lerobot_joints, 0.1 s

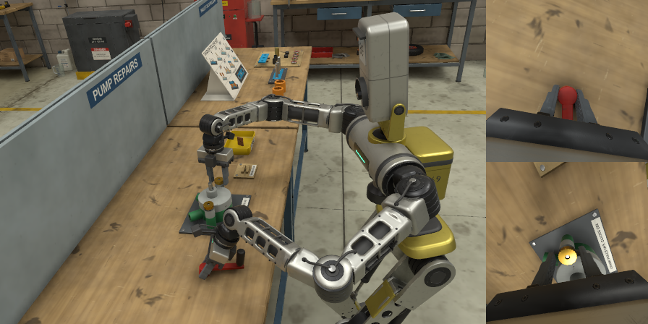R joints 92 35 -82 77 -90 99 162, 530 -198 944, 0 0 -100, -87 50 0, 44. L joints 70 31 -70 88 -131 76 44, 598 135 866, 52 -5 -85, -15 -99 -3, 31. Torso joints 339. Base. Camera 517 1006 1725, -5 -86 -51, -99 11 -8
{"right_j1.pos": 92.5, "right_j2.pos": 34.5, "right_j3.pos": -82.4, "right_j4.pos": 76.6, "right_j5.pos": -90.0, "right_j6.pos": 99.4, "right_j7.pos": 162.1, "right_grip.pos": 40, "left_j1.pos": 70.0, "left_j2.pos": 31.5, "left_j3.pos": -70.0, "left_j4.pos": 88.1, "left_j5.pos": -130.6, "left_j6.pos": 76.3, "left_j7.pos": 44.2, "left_grip.pos": 28, "t1.pos": 339.0, "forward.pos": 0.0, "left.pos": 0.0, "turn_left.pos": 0.0}

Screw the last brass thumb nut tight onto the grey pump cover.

{"right_j1.pos": 92.5, "right_j2.pos": 34.7, "right_j3.pos": -82.3, "right_j4.pos": 77.0, "right_j5.pos": -90.0, "right_j6.pos": 99.4, "right_j7.pos": 162.3, "right_grip.pos": 4, "left_j1.pos": 70.0, "left_j2.pos": 31.4, "left_j3.pos": -70.0, "left_j4.pos": 88.1, "left_j5.pos": -130.5, "left_j6.pos": 76.3, "left_j7.pos": 44.1, "left_grip.pos": 19, "t1.pos": 339.0, "forward.pos": 0.0, "left.pos": 0.0, "turn_left.pos": 0.0}
